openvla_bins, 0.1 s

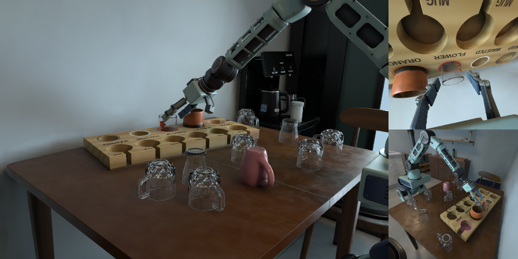R -73 -53 1226, -61 50 62, -64 15 -75, 79. Camera 373, 2 -97 -26

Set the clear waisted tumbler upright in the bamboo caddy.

130 128 122 123 133 123 146
